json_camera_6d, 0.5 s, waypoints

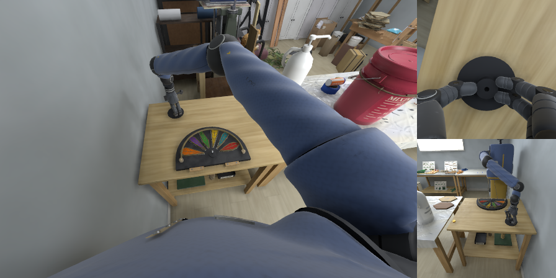R -243 -200 1030, 1 60 80, 51 68 -52, 33, tips 0 -29 158, 15 26 160, -15 26 160. Base. Head -4 54. Camera 723, 0 -59 -81
{"arm": {"position": [-0.243, -0.200, 1.030], "rotation": [0.858, -0.415, 0.303, 0.514, 0.682, -0.520], "gripper": 0.033, "thumb": [0.000, -0.029, 0.158], "index": [0.015, 0.026, 0.160], "middle": [-0.015, 0.026, 0.160]}, "base": [0.000, 0.000, 0.000], "head": [-0.068, 0.936]}

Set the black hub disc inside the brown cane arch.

{"arm": {"position": [-0.243, -0.206, 1.021], "rotation": [0.865, -0.403, 0.298, 0.501, 0.683, -0.531], "gripper": 0.016, "thumb": [0.000, -0.019, 0.155], "index": [0.015, 0.018, 0.157], "middle": [-0.015, 0.019, 0.157]}, "base": [0.000, 0.000, 0.000], "head": [-0.058, 0.932]}
